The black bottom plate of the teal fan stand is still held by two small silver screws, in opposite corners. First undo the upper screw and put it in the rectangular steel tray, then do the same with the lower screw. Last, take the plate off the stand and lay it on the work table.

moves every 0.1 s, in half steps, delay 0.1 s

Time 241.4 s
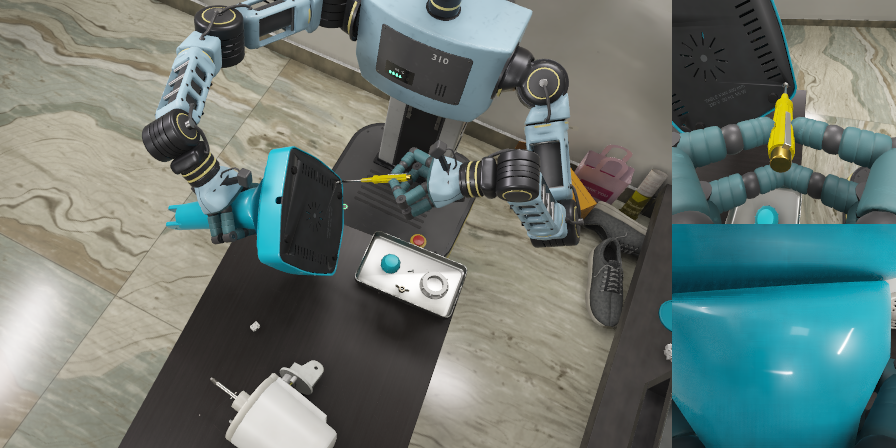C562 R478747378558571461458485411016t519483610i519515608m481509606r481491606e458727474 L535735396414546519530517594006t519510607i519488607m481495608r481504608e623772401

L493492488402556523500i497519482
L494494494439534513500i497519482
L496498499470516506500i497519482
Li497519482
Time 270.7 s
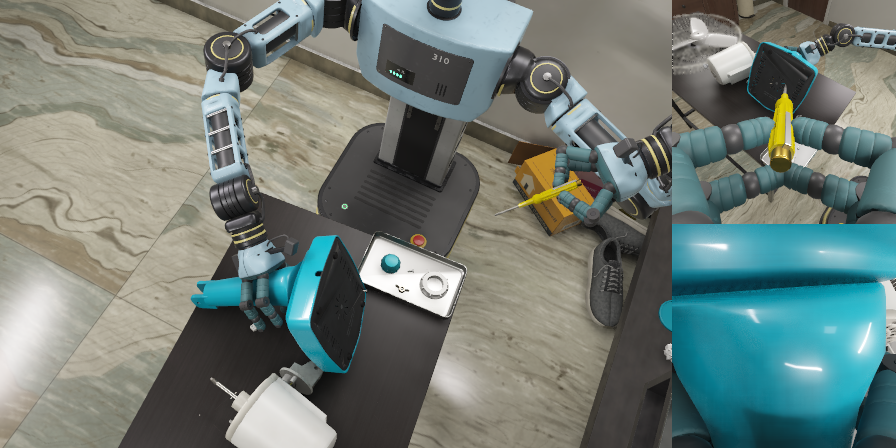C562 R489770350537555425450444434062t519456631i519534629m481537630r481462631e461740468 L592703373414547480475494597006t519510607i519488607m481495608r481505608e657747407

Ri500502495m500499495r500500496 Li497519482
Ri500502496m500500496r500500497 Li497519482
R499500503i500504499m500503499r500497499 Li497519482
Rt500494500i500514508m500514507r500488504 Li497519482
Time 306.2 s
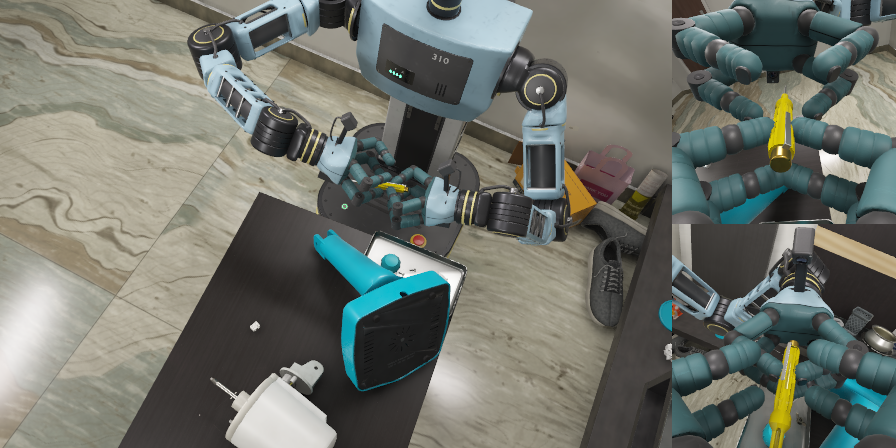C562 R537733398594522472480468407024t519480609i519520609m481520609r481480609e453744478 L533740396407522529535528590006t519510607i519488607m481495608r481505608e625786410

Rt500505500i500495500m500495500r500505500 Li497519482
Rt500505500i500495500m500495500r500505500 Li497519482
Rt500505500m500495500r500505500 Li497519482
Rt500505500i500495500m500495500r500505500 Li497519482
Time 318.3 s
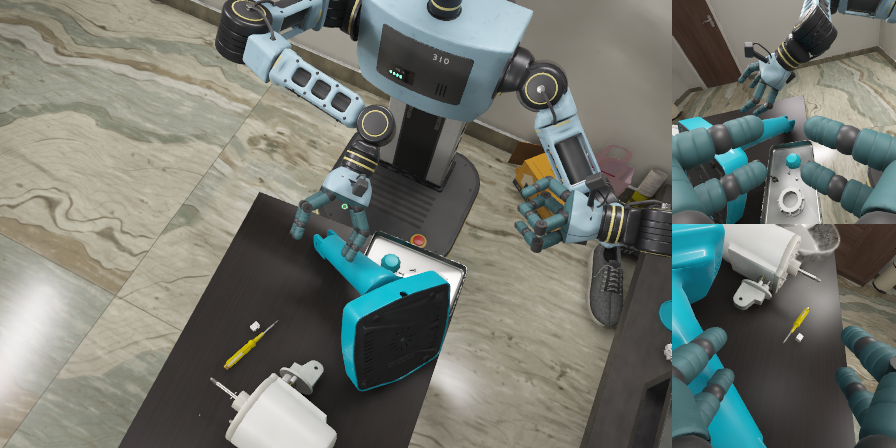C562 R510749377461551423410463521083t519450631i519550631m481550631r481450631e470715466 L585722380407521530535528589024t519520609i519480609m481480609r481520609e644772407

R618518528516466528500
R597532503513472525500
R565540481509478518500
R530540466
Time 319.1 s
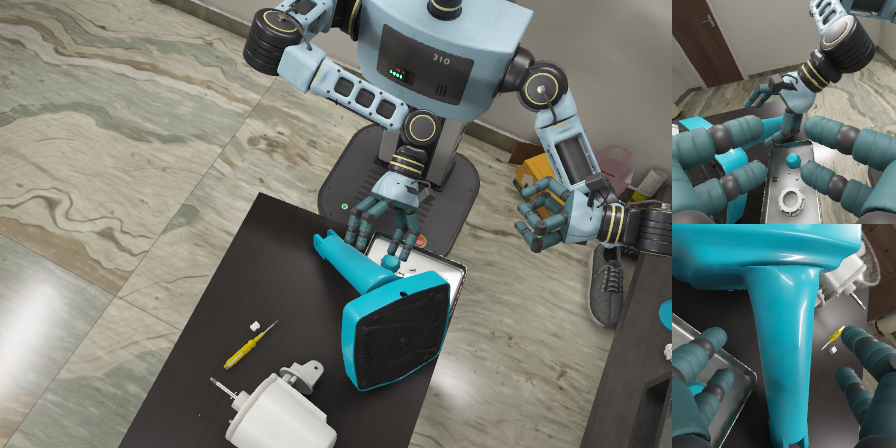C562 R532756377469553421418443494083t519450631i519550631m481550631r481450631e483714458 L584722380407522530535528589024t519520609i519480609m481480609r481520609e644772407

hold
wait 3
R498498501
hold
hold
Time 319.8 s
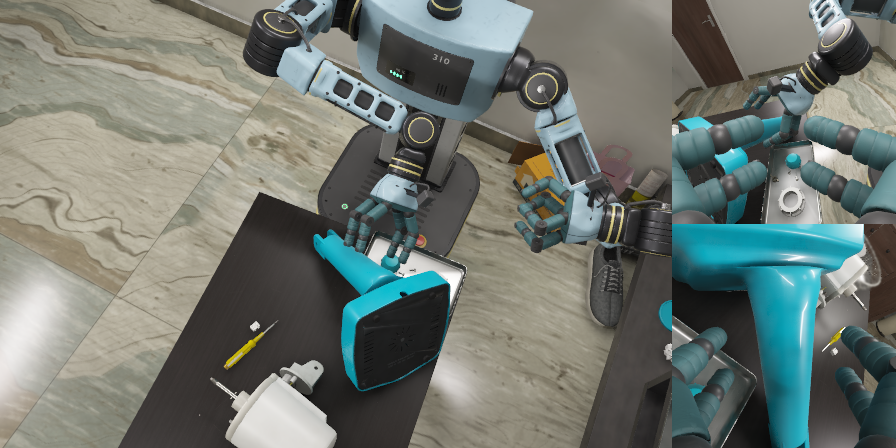C562 R532757377470553421418444494083t519450631i519550631m481550631r481450631e483715458 L585722380407521530535528589024t519520609i519480609m481480609r481520609e644772407

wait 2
Lt500502503i500499503m500498503r500502503
Lt500511513i500489513m500489513r500511513
Lt500526520i500472521m500472521r500528521
Lt500536518i500461519m500461519r500539519
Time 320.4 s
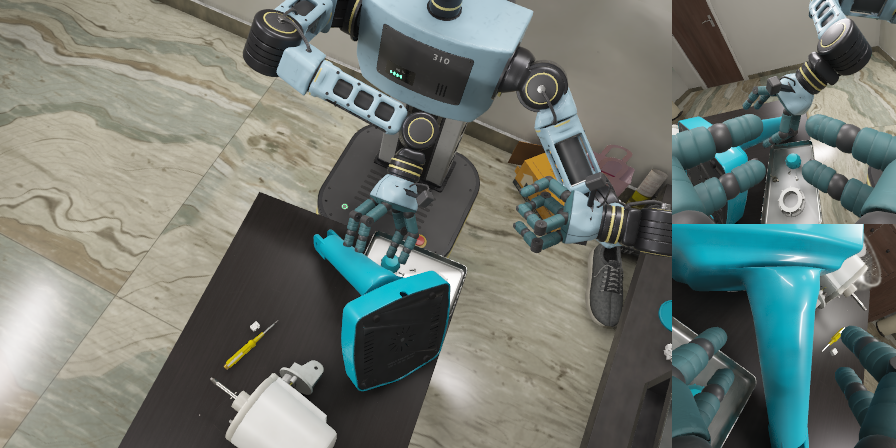C562 R532757377470553421418444494083t519450631i519550631m481550631r481450631e483715458 L585722380407521530535528589029t519523614i519478613m481477613r481523613e644772407

Lt500534509i500466510m500466510r500534510
Li500479503m500478502r500522502
Lt500509499i500489499m500489499r500511499
hold
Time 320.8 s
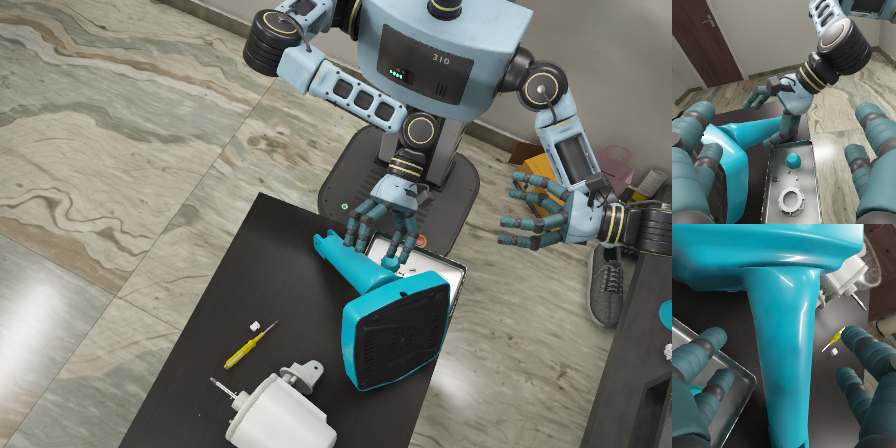C562 R532757377470553421418444494083t519450631i519550631m481550631r481450631e483715458 L585722380407522530535528589109t519563632i519439631m481439632r481562632e644772407

Li500498500
R495506491 Lt500488500i500512500m500513500r500487500
R488518472 Lm500513500r500487500
R480534450 Lt500488500i500511500m500512500r500488500
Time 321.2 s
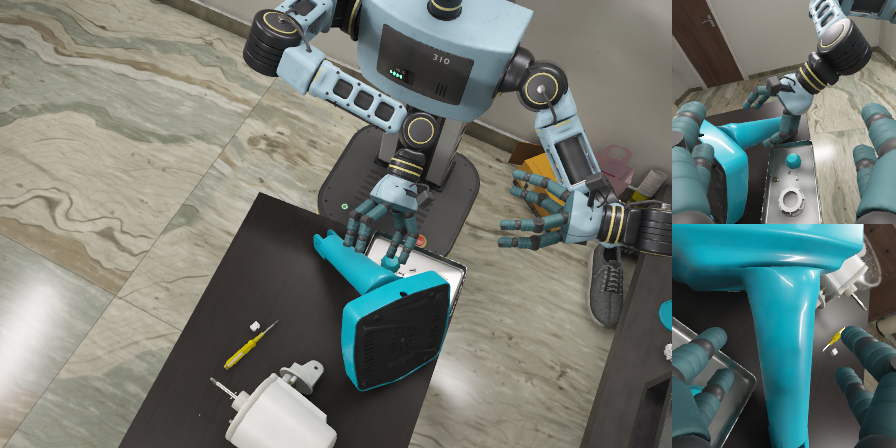C562 R532757376470553421418444494083t519450631i519550631m481550631r481450631e483715458 L585722380407521530535528589110t519563631i519436631m481436631r481564631e644772407

R474544433 Lt500489500i500510500m500511500r500489500
R470548428 Lt500489500i500511500m500512500r500488500
R472544434 Lt500489500i500511500m500512500r500489500
R476538445 Lt500489500i500510500m500511500r500489500
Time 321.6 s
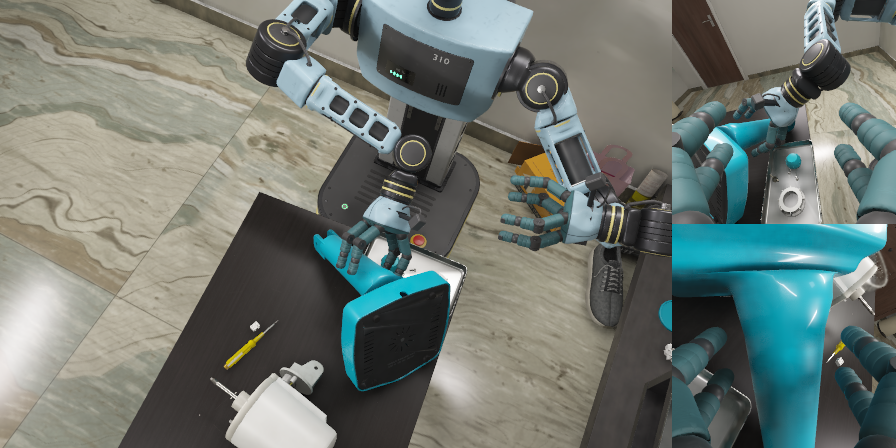C562 R528763367469553421418444494083t519450631i519550631m481550631r481450631e485719455 L585722380407522530535528589079t519547631i519451632m481452631r481548631e644772407

R481528458 Lt500489500i500511500m500511500r500489500
R485520471 Lt500488500i500511500m500512500r500489500
R492512484 Lt500488500i500511500m500512500r500488500
Lt500493500i500512500m500512500r500488500
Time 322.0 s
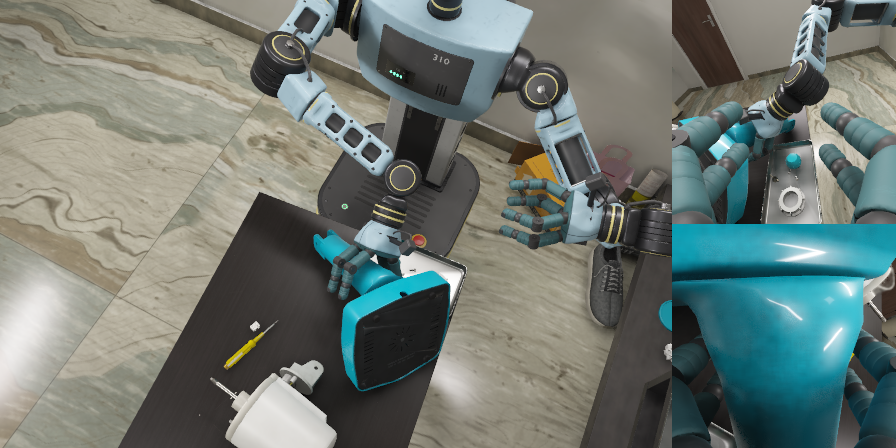C562 R525768359469553421418443494083t519450631i519550631m481550631r481450631e487724453 L585722380407522530535528589053t519533631i519463632m481465631r481535631e644772407

Lt500494500i500511500m500506500r500494500
Li500506500m500506500r500494500
Lt500496499i500505499m500506499r500494499
Lt500489497i500515495m500517495r500483495
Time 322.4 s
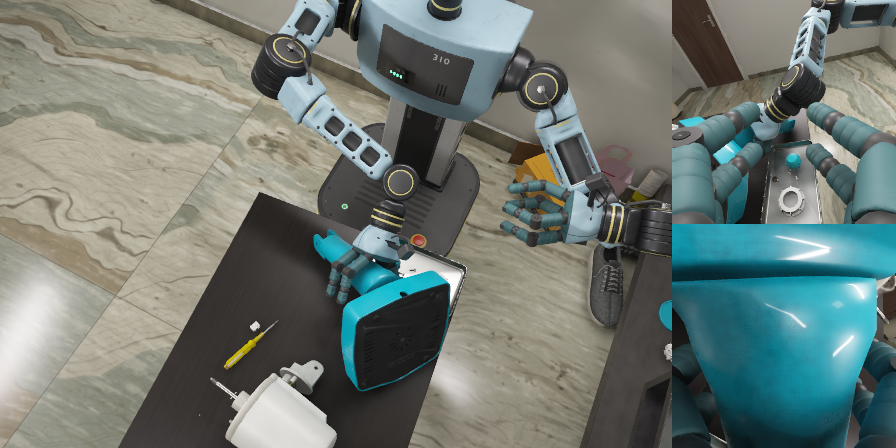C562 R525769358469553421418443494083t519450631i519550631m481550631r481450631e487724453 L585722380407522530535528589033t519524631i519475632m481475631r481526632e644772407

Rt500506500i500495500m500496500r500506500 Lt500499500i500502500m500501500r500499500
Lt500502501
Rt500506499i500495500m500496500r500506499 Lm500493502
Rt500506493i500495496m500496500r500506494
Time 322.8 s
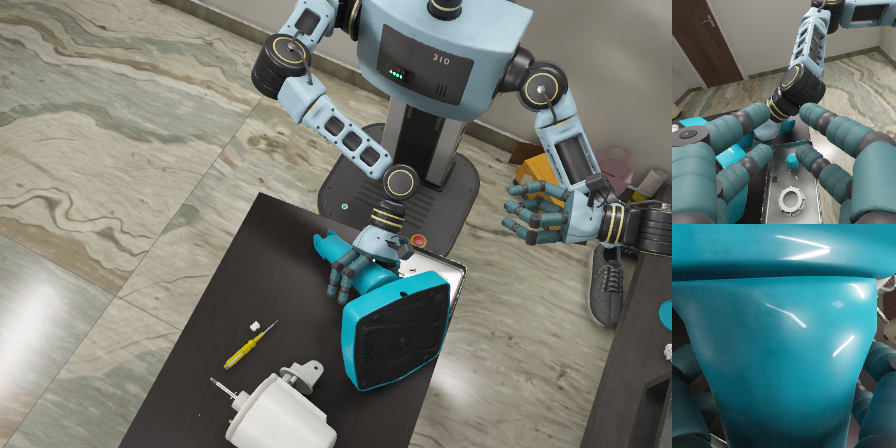C562 R525769358470553421418444494076t519454631i519547631m481548631r481454631e487724453 L585722380407521530535528589023t519520631i519481631m481481630r481519630e644772407

Rt500505491i500495494m500496498r500506491 Lt500501500i500498500
Rt500504491i500494491m500496496r500505491
Rt500505492i500495491m500495492r500505492
Rt500507494i500495492m500495491r500506493
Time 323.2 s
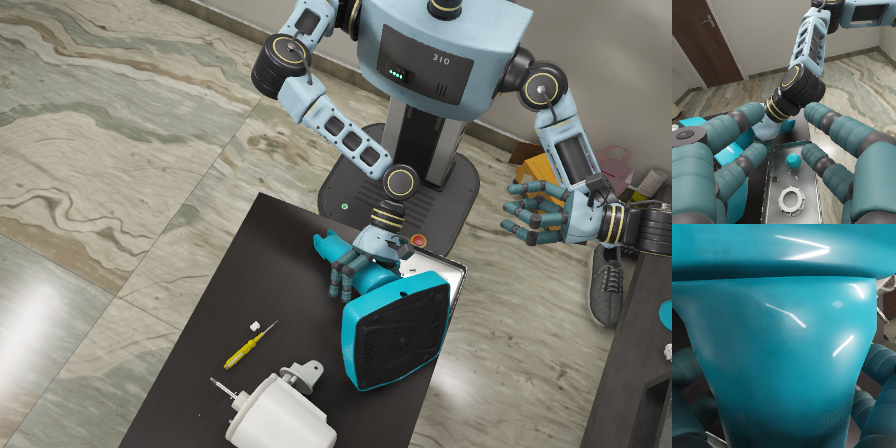C562 R525769358470553421418444494063t519461622i519541626m481543630r481461623e487724453 L585722380407521530535528589028t519522631i519478631m481478631r481522631e644772407

Rt500507494i500494493m500495491r500506494
Rt500507495i500493494m500494493r500507494
Rt500505495i500493494m500494493r500506494
Rt500504496i500494495m500493494
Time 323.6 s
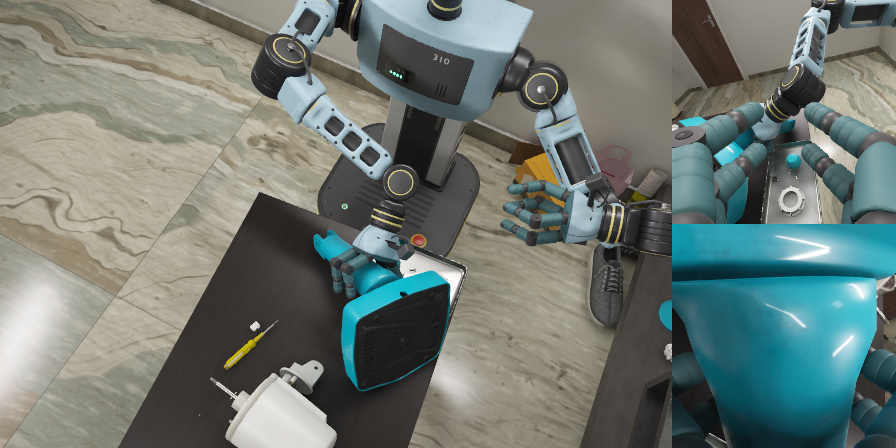C562 R525769358470553421418444494047t519470614i519533617m481537620r481468616e487724453 L585722380407521530535528589029t519522631i519477631m481478631r481522631e644772407

Rt500501499i500496496m500494494r500503497
Rt500499501i500497497m500495495r500503497
Ri500501500m500496496
Ri500501501m500497497r500503498
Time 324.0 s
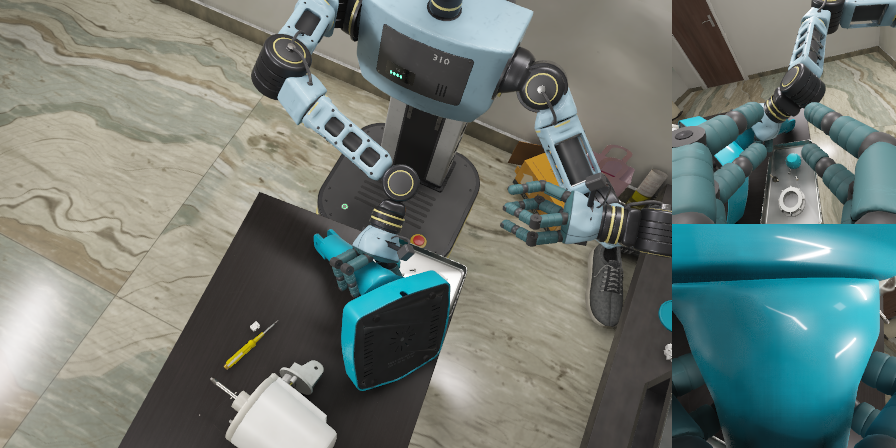C562 R525769358469553421418443494039t519472612i519528612m481529613r481473611e487724453 L585722380407521530535528589029t519522631i519477631m481478631r481522631e644772407

Rm500497498r500504499
Rm500497498r500504500
R499498503m500496499r500505500
Rr500505500
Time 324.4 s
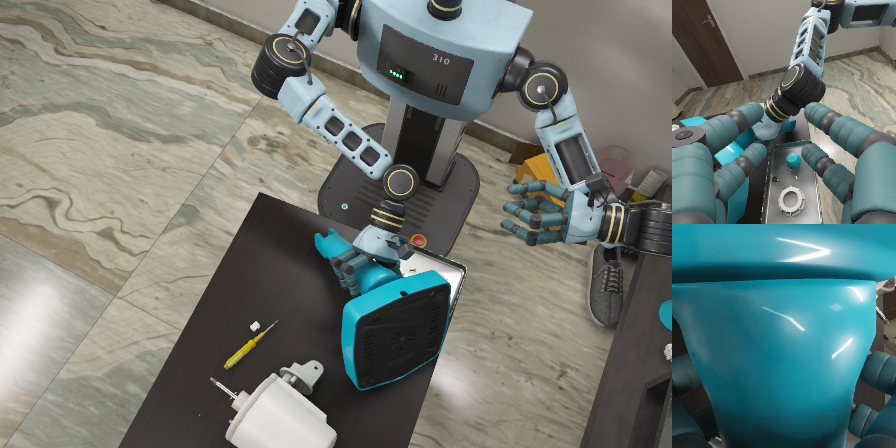C562 R525769358470553421418444494041t519471613i519528613m481525610r481478609e487724453 L585722380407522530535528589029t519522631i519477631m481478631r481522631e644772407

Rm500496500r500505500
Rm500495500r500500499
Rm500495500r500499499
Rt500505498i500493497m500495496r500506496
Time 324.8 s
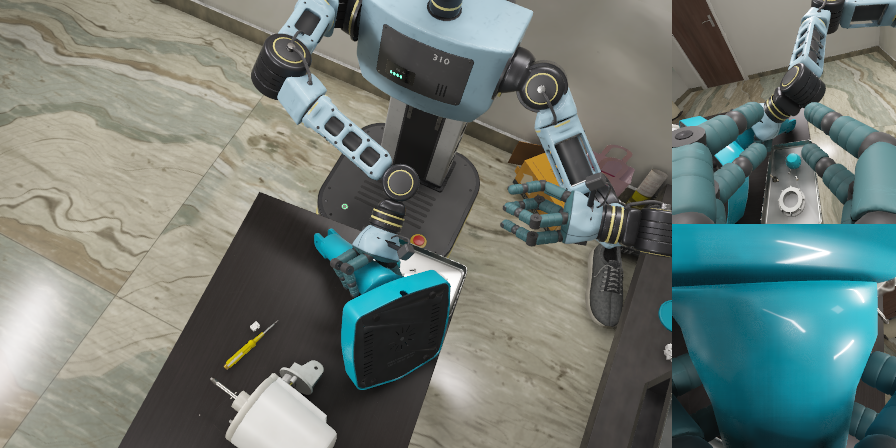C562 R525769358469553421418443494041t519471613i519528613m481520610r481480610e487724453 L585722380407521530535528589029t519522631i519477631m481478631r481522631e644772407

Rt500513494i500481491m500486490r500517489
Rt500518489i500474483m500481483r500523482
Rt500514492i500480487m500484487r500518486
Rm500486488r500514488
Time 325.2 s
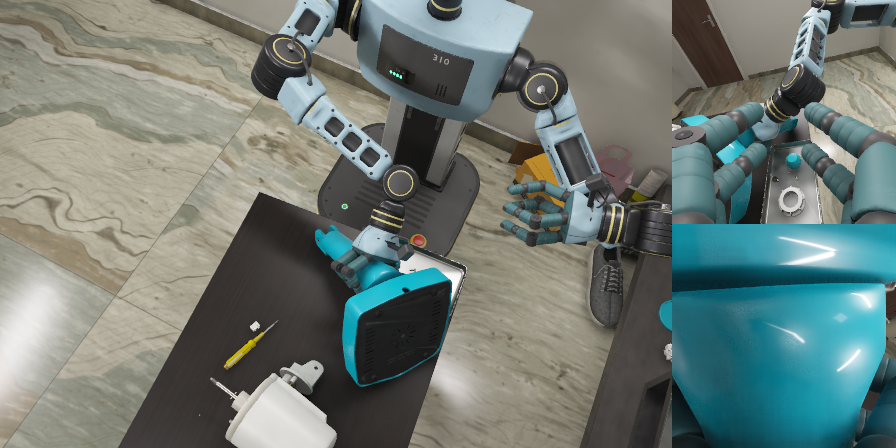C562 R525770358469553421418443494021t519480609i519517609m481512606r481489605e487724453 L584723380407521530535528589029t519522631i519477631m481478631r481522631e644772407

Rt500511493i500484487m500486487r500514487
hold
hold
Rm500487487
hold
R501492504
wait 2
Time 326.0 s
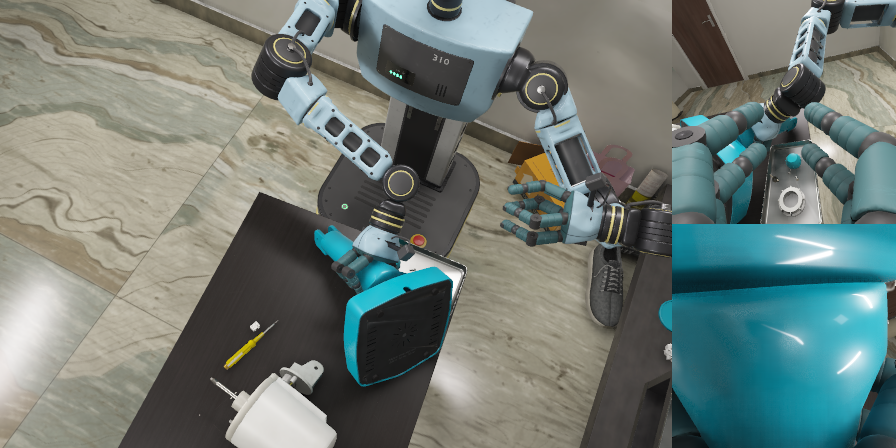C562 R525769358469553421418443494019t519481609i519516609m481511606r481490606e487724453 L584722380407522530535528589029t519522631i519477631m481478631r481522631e644772407

hold
hold
R499488503 L491500505513494495500
R499478503 L486500509525488493500
R499466504 L481500511536484489500
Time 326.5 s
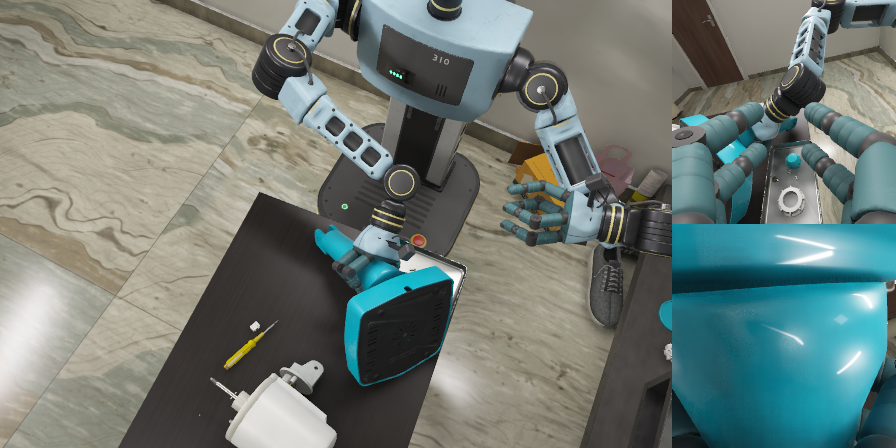C562 R525769358469553421418443494019t519481609i519516609m481511606r481490606e487724453 L584723380407521530535527590029t519522631i519477631m481478631r481522631e645772407

R499458504 L477498513540482488500
R495444508497498499500 L477500513542482487500
R486436514500494500500 L476500511542482487500
R468434524501486502500 L476500511542482487500
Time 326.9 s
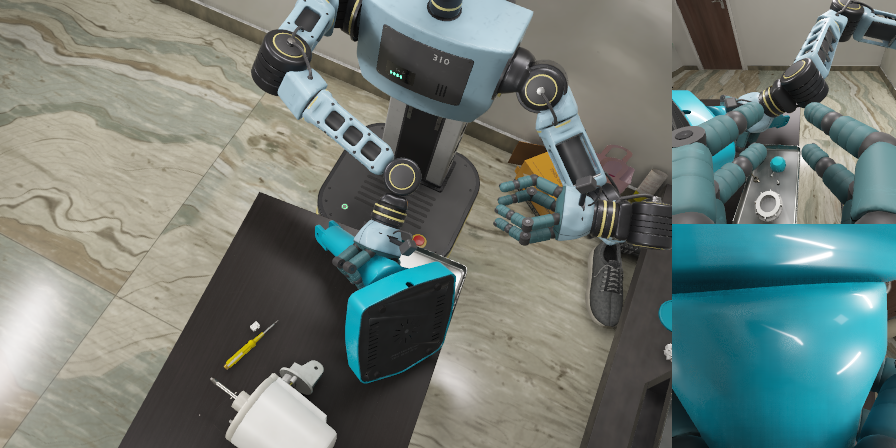C562 R525763358469553421418443494019t519481609i519516609m481511606r481490606e487722454 L581723381406522526527505596029t519522631i519477631m481478631r481522631e647773409

R451440535503478503500t500510494i500484486m500487488r500514488 L477498513540482488500
R437452544504472505500 L475498513540480488500
R430462548505468507500 L473500514542480487500
R427472552505468507500 L471502513542480487500
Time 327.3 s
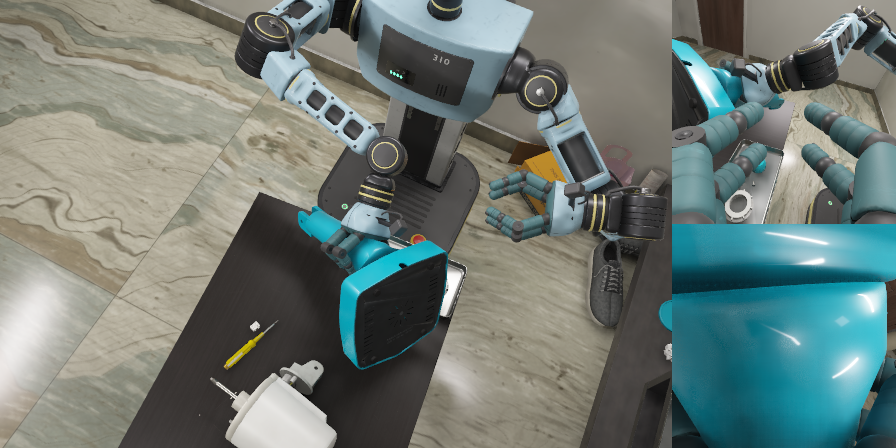C562 R519754362476554419421441484019t519481609i519516609m481510606r481490606e478717460 L577723382405523521517481597029t519522631i519477631m481478631r481522631e650772410

R425476552506468506500 L469502513542482487500
R424480555507466508500e422494583 L465502515540482488500
R423484558507466508500 L459504517540482488500
R424490559507466508500 L451506518542482487500
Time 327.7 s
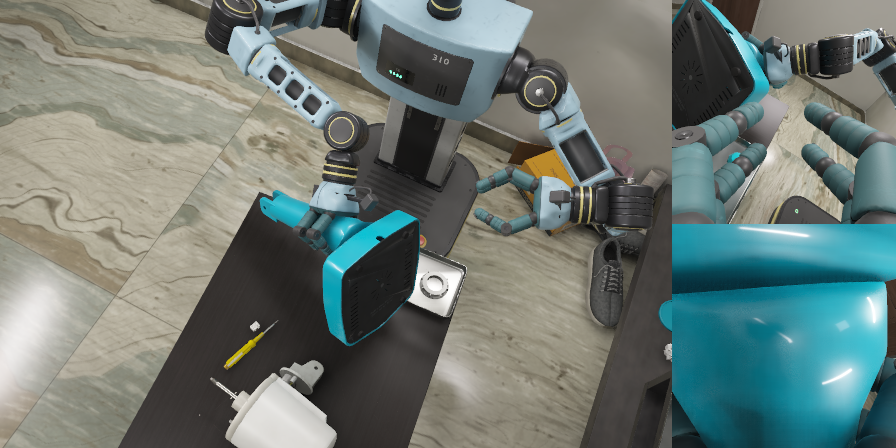C562 R507751369488556418428438469018t519481609i519516608m481510606r481491606e464715472 L572723384405526517505458591029t519522631i519477631m481478631r481522631e652770411

R424492561506468506500 L442510521542482487500
R425498563506468506500 L426514525542480487500
R426502565506470506500 L410518528542480487500
R429508568506470506500 L399520532541480490500
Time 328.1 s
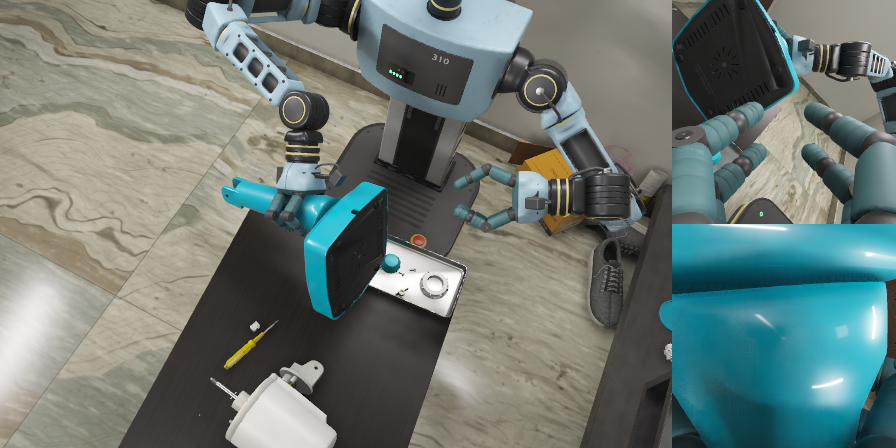C562 R494750380501559419440436452018t519481609i519516608m481510606r481491606e451718490 L562726387405530514491436576029t519522631i519477631m481478631r481522631e653766410

R429510568506472506500 L391522533541480490500
R431514567508472504500 L387524534541482490500
R434516564508472504500 L385524535540482488500
R442520557506476504500 L385524535540482488500
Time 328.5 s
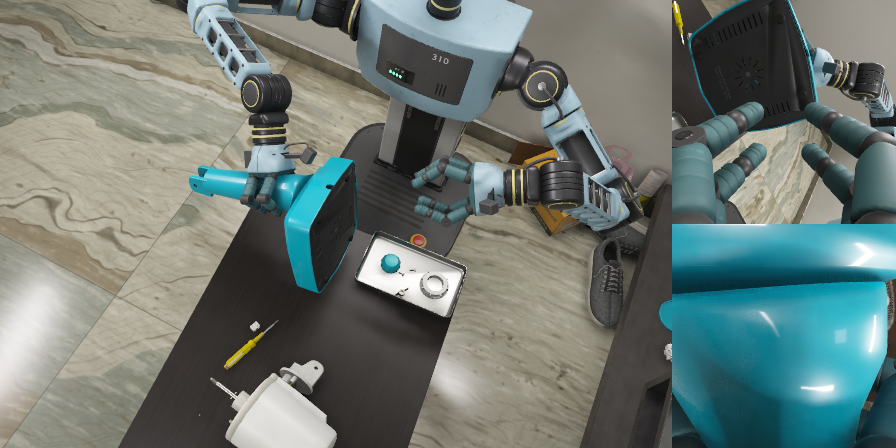C562 R485752389509562422450435443018t519481609i519516608m481510606r481491606e446722501 L547729391406533511481423561029t519522631i519477631m481478631r481522631e649764406

R454524549505480502500 L388524536540482488500
R470530534503486501500 L395522533538482488500
R484532521 L405520530535484490500
R493532511502496499500 L421516524529486492500
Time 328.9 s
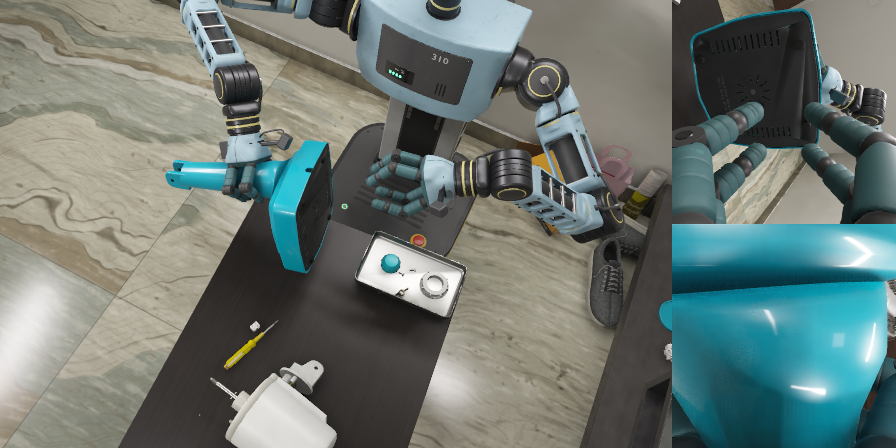C562 R477756397517564425459435435018t519481609i519516608m481510606r481491606e443727510 L529733396408537511470413540029t519522631i519477631m481478631r481522631e637762400

R498526505e500502500 L439514520521488494500
R501516504t500509495i500484485 L460508514513492495500
R501506504501500497500
hold
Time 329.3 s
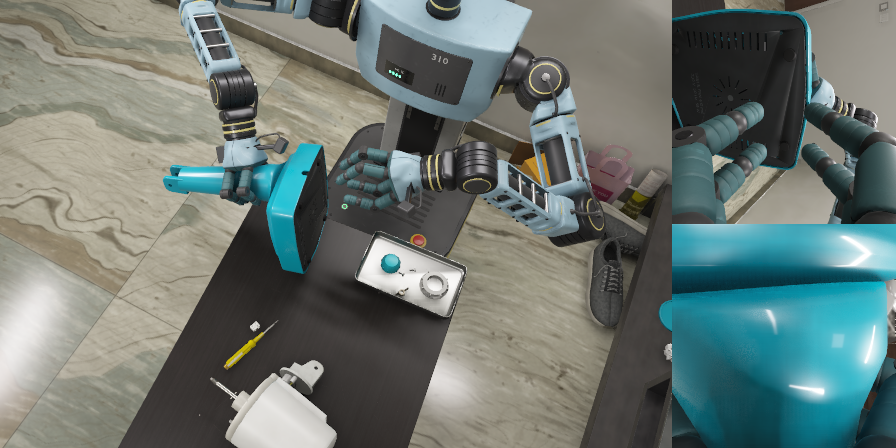C562 R475761398518565426461436434018t519481609i519516608m481510606r481491606e443728512 L518736399409539510464410525029t519522631i519477631m481478631r481522631e628761397

hold
hold
R503496501501500497500
hold
L504498501
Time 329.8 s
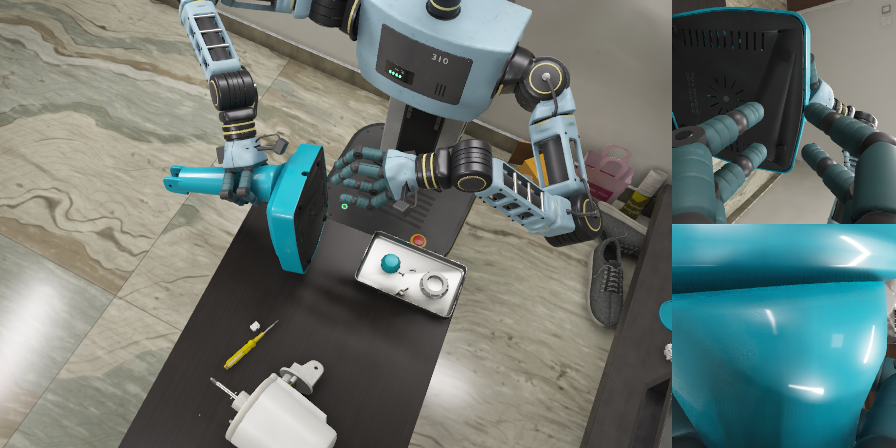C562 R475761398518565426461436434018t519481609i519516608m481510606r481491606e443728512 L516736399409540510463410524029t519522631i519477631m481478631r481522631e627761396

hold
L504498501
hold
hold
R501500502501500497500 L481502507
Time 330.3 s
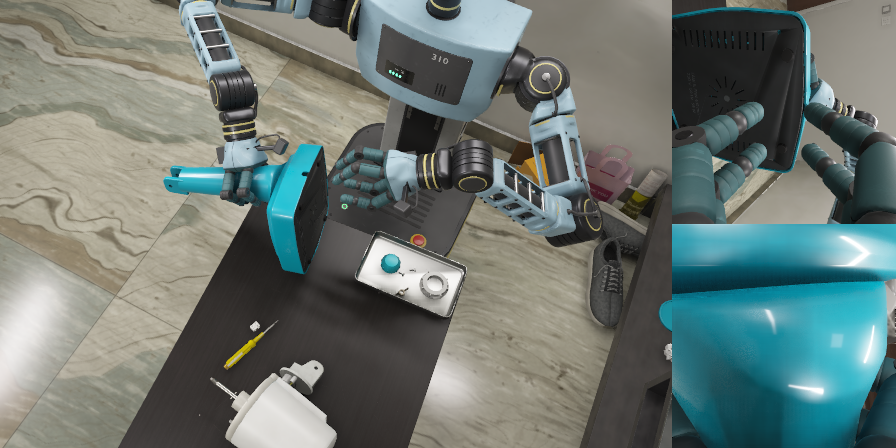C562 R475761398518565426461436434018t519481609i519516608m481510606r481491606e443728511 L517736399409540509463410524029t519522631i519477631m481478631r481522631e627761397

R501502502503498497500 L460506512
R500502500 L442508517
L438508518
R501496502 L447506517
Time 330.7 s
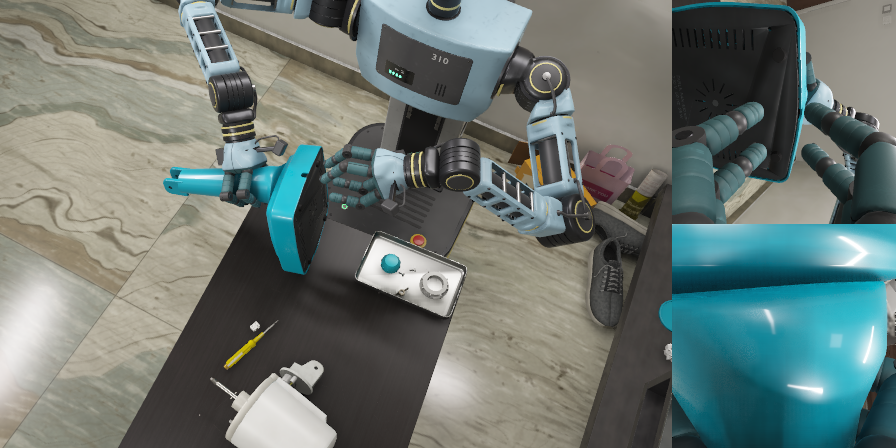C562 R475762397519566427461437433018t519481609i519516608m481510606r481491606e443728511 L509737400409540510463410524029t519522631i519477631m481478631r481522631e620761396

R499492504501500502500 L459504515
R498486505501500508500 L472500510
R495482504502500512500 L481500507
R493478505504500518500
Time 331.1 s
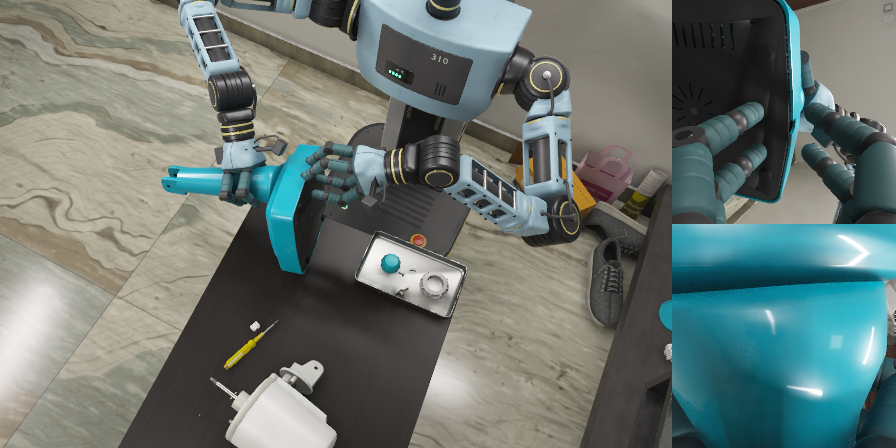C562 R475761398517567427463436433018t519481609i519516608m481510606r481491606e443728511 L504738402409540510463410524029t519522631i519477631m481478631r481522631e616761395

R491474505506500521500
R489470506507500525500
R489468506508500527500
R489466504508500527500t500508496i500484484r500513486
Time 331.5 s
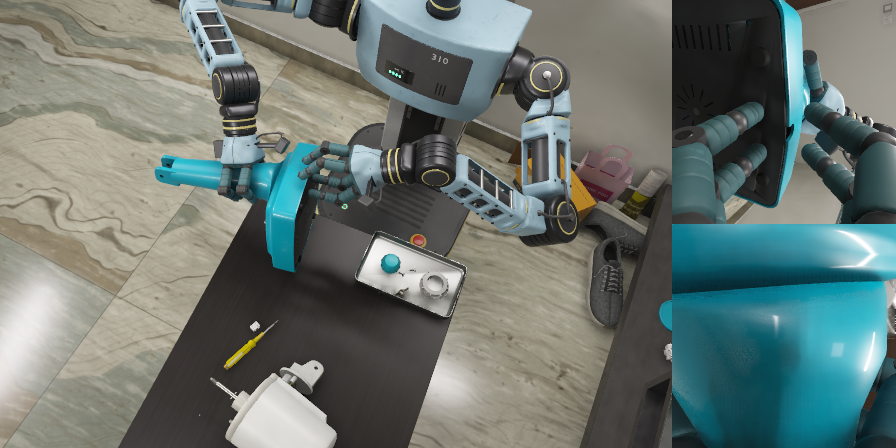C562 R473758398508570429471434431018t519481609i519516608m481510606r481491606e444725510 L502738402409540509463410524029t519522631i519477631m481478631r481522631e615761395

R491466503508500527500
R491466505508500527500
R493468505507500525500
R497472503505500519500
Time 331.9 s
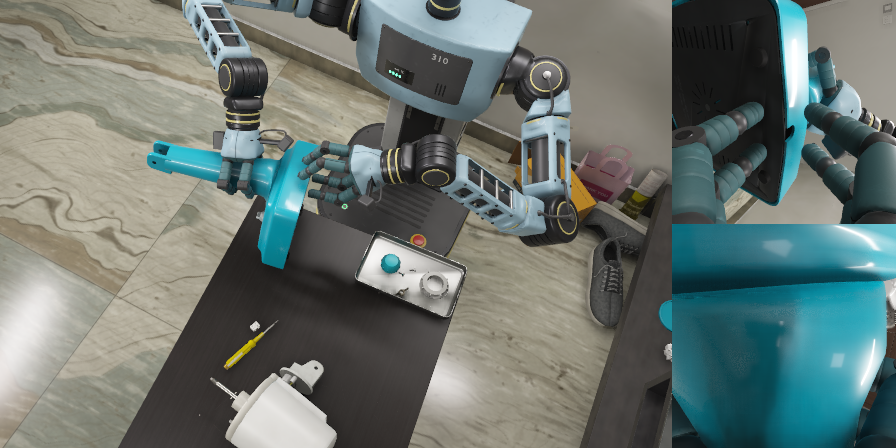C562 R470753399497574432482433428018t519481610i519516608m481510606r481491606e445721507 L502738402409540509463410524029t519522631i519477631m481478631r481522631e615761395

R499480503503500514500
R497488503501502504500
R493496505501502496500
R488504507497500486500
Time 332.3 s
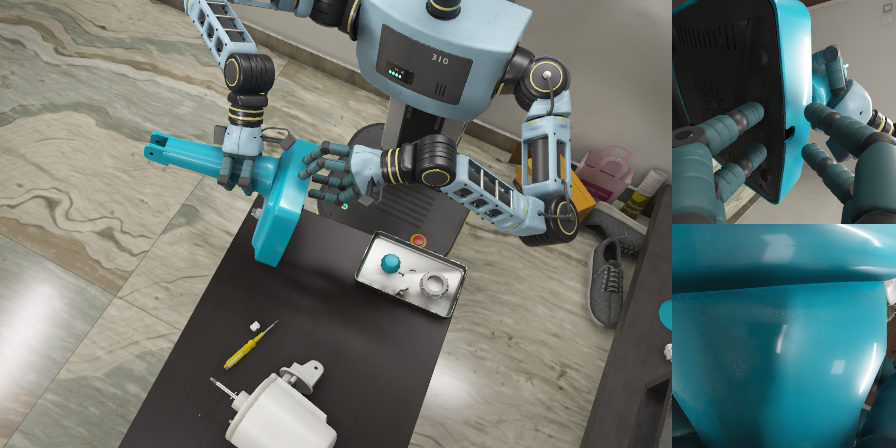C562 R469751399491574434487433427018t519482610i519516608m481510606r481491606e446719506 L503738402409540510463410524029t519522631i519477631m481478631r481522631e615761395

R479510507495500481500
R474516509495500474500
R470518511494500470500
R470522511493500469500 L501498502
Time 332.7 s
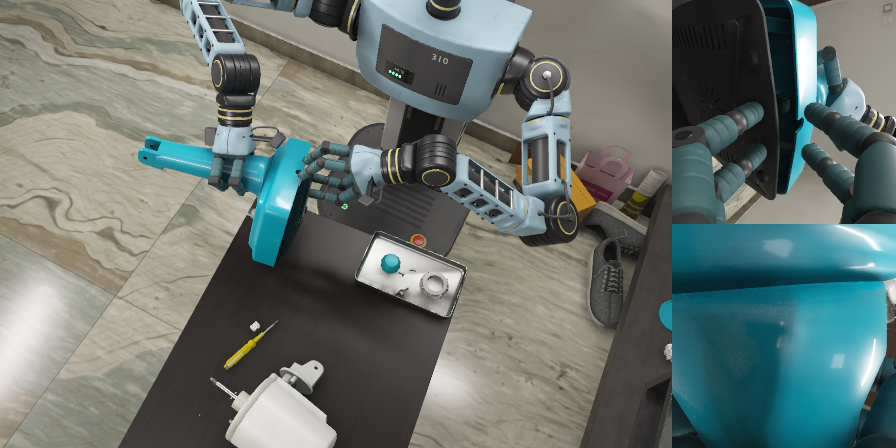C562 R466753399498573432480433428018t519482610i519516608m481510606r481491606e445722509 L503738402409540510463410524029t519522631i519477631m481478631r481522631e615761395

R470524511493500469500
R474524509494500470500
R477520508495500474500
R485516505496500482500
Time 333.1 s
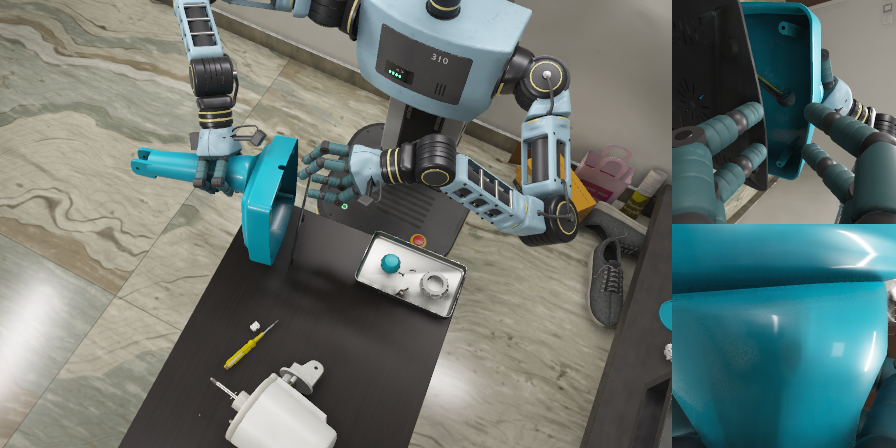C562 R462757401510570429470434431017t519482610i519516608m481510606r481491606e443727514 L502738402409540509463410524029t519522631i519477631m481478631r481522631e614761395

R491508503498500488500
R495504504
hold
hold
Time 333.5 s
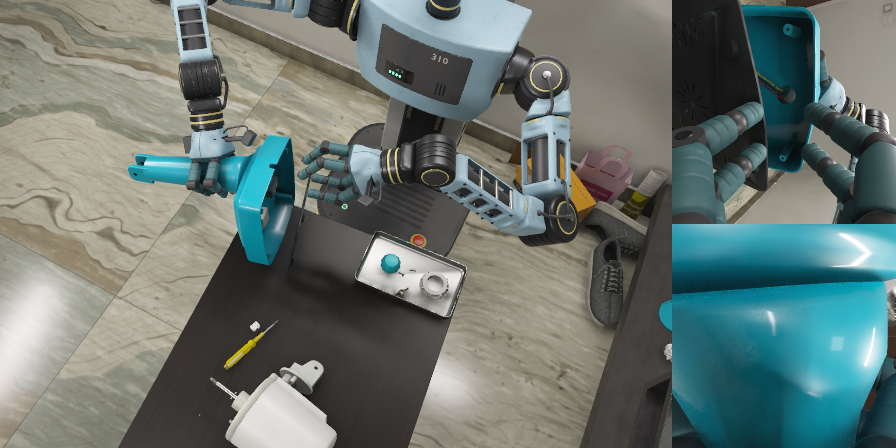C562 R460759401514568428465435432017t519482610i519516608m481510606r481491606e443730516 L502738402409540509463410524029t519522631i519477631m481478631r481522631e614760395

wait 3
R504498501
R506498500
hold
hold
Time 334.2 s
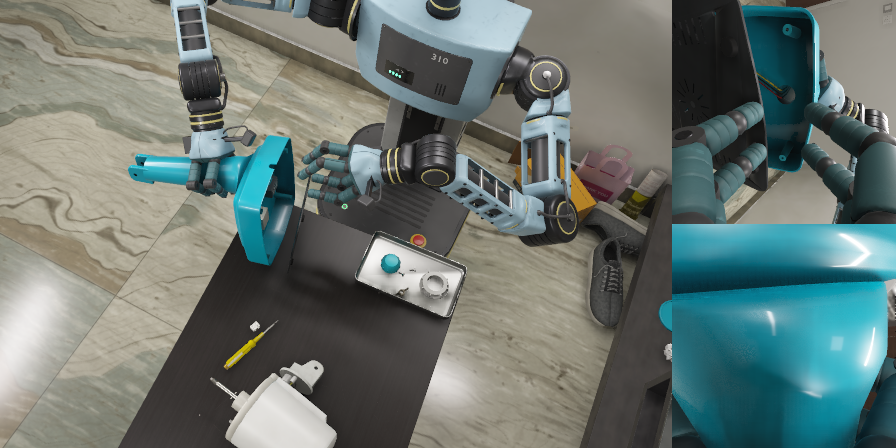C562 R460759401515568428465436432017t519482610i519516608m481510606r481491606e443730516 L502738402409540509463410524029t519522631i519477631m481478631r481522631e614761395

Ri500484483m500489489
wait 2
R493496505 L503504501
R483492506 L504510501
R469490509 L504516499501498496500
